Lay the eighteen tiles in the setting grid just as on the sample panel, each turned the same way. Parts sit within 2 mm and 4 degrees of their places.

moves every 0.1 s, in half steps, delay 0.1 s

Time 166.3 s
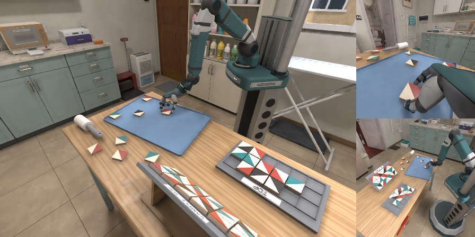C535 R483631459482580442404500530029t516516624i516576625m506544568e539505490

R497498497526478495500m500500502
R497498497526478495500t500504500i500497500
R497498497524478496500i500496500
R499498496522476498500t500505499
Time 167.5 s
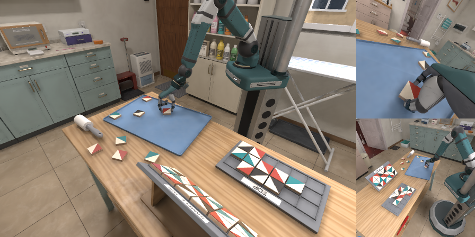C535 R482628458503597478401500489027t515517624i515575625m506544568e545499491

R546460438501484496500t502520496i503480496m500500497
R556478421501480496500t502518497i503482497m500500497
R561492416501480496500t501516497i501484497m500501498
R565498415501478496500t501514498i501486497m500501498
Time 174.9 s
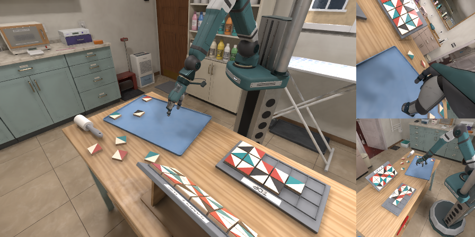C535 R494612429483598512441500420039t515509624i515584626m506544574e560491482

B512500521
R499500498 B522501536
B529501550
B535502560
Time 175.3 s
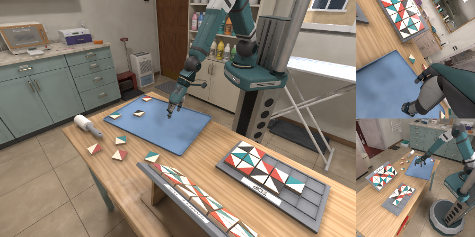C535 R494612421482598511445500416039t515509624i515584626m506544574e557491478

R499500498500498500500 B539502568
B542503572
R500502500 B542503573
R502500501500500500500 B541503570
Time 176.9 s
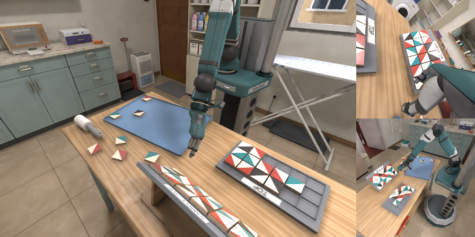C535 R512612366479598503486500401039t515509624i515584626m506544574e546491444

R417494515500516500500
R399496516500520500500
R389500519500520500500
R388502521500520500500
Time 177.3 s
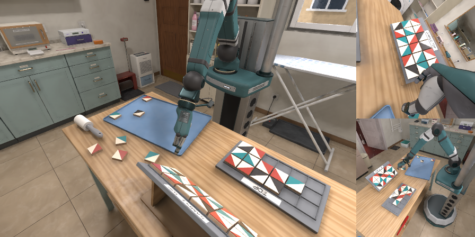C535 R497611368480598505476500403039t515509624i515584626m506544574e540493445

R388512521500520500500
R396524521500518500500
R429540514501512502500
R465548509
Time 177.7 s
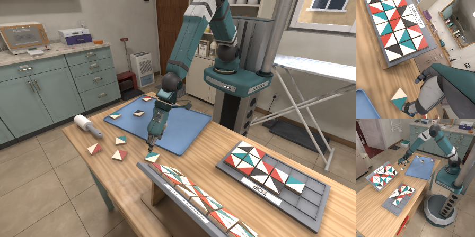C535 R472615373481598509461501408039t515509624i515584626m506544574e528500444

R489534505
hold
hold
hold
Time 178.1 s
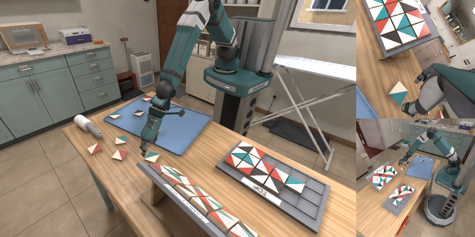C535 R470621374481598509460500408039t515509624i515584626m506544574e526503443

hold
hold
hold
R507520496498500499500
R513540495
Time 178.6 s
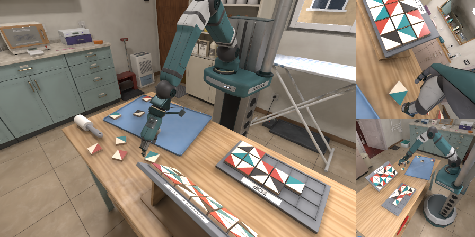C535 R470621374481598508460500408039t515509624i515584626m506544574e526503443

R511552495499500498500
R506550498499502498500
R502534499t500507500i500494500m500500499
Rt500505500i500496500m500500501
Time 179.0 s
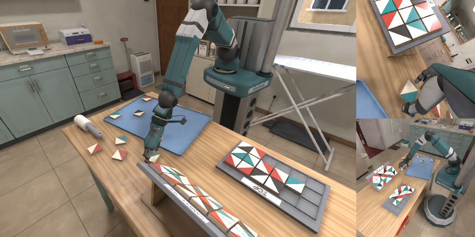C535 R472631373482598508459500409039t515509624i515584626m506544574e524508439

R500502500501498502500t500505500i500495500
R500500500501496502500t500503500i500496500m500500501
R500500500501498502500t500506499i501492499m500500499
Rt501519497i502480496m500500497
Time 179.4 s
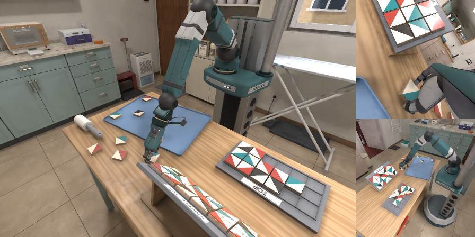C535 R472632373481598508461500408029t515516624i515577625m506544575e523509438

Rt502523496i503477495
Rt501514498i501486498m500500497
Rt501512498i501489498m500500497
Rt501508499i500492499m500500497
R502498499501494504500t500505499i500495499m500500497
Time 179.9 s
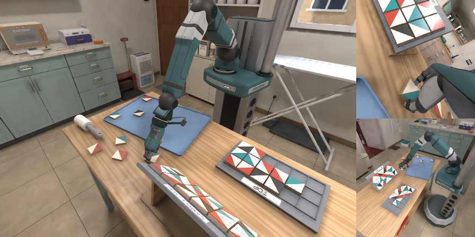C535 R472632373481598508461500408027t515517624i515575625m506544571e523509438

R502500501504486509500t500504500i500496500m500500497
R504500501506482515500t500503500i500497500
R504500501505478517500t500502500i500498500
R504500501505478519500m500500502
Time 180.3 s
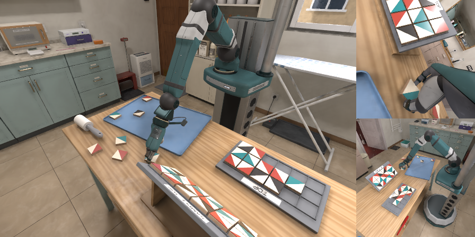C535 R472632373474596508469500405028t515516624i515576626m506544567e524509438

R504502501505480517500t500501500i500498500m500500503
R502500499504486514500t500506499i501494499m500500503
Rt501513498i502487498m500500501
R502482499501498502500t501521496i502480495m500500497
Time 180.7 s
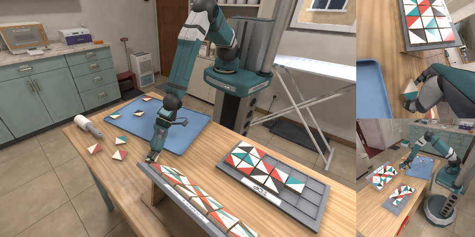C535 R473632373461592507482500402029t515516624i515576626m506544570e524509437

R506456500500498500500t501521496i502480495
R529444499502494499500t501521496i502480495m500500497
R564448498504488499500t501520496i502481496m500500497
R590464495504484499500i502482496m500500497
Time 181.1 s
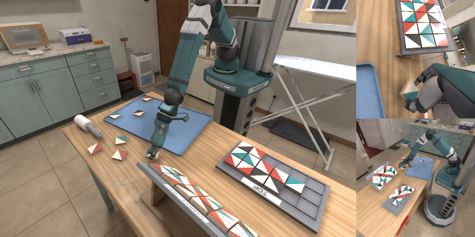C535 R475624373460592506485500401027t515517624i515574625m506544567e528504440

R602482494504480499500t501519497i502483497
R604496494504478499500t501518497i502484497m500501498
R606502493504478499500t501517497
R610502494504478499500t501515497i502484497
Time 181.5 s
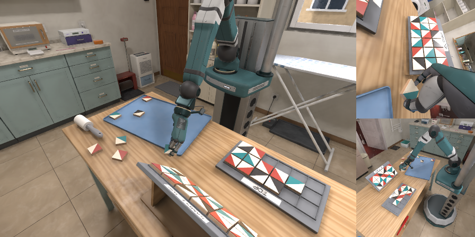C535 R495620371460591503499503400027t515518624i515575625m506544564e538496442

R610500494504476499500t500514498i501486498
R610500492504476499500t501513498
R610500492504476499500i501487498
R610500494504474499500t501512498
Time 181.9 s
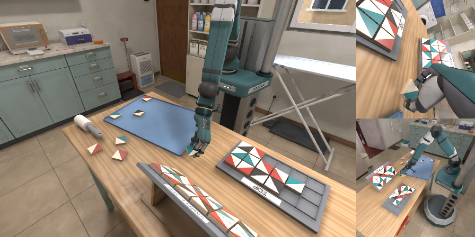C535 R517620370459591499516506401027t515518624i515575626m506545563e547493441

R610500494504474501500t500511498i501489498
R610500494504474501500t500510499i501490498
R612500493504474499500
R612500493504474499500i501489498
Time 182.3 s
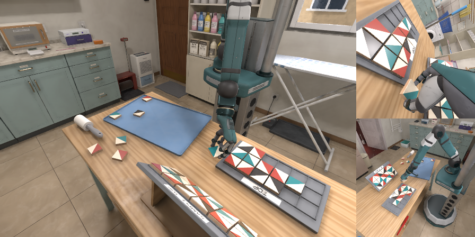C535 R540620368459591494534509407028t515517624i515575626m506545563e556492441

R612500493502472501500t501513498i501487498
R612500493502472501500t501515498
R612500495504474501500
R611500496504474501500t501514498
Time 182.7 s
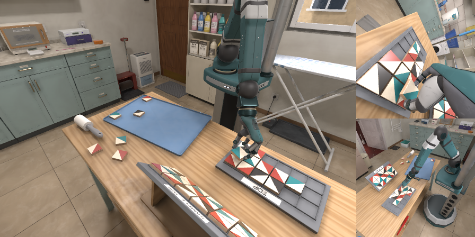C535 R565620367460591487554512417028t515517625i515575625m506545563e568491440

R610502494502474501500
R600508496502476501500t501511498i501488498
R580516498502482501500t500510498i501489498
R551516499500488500500i501490498
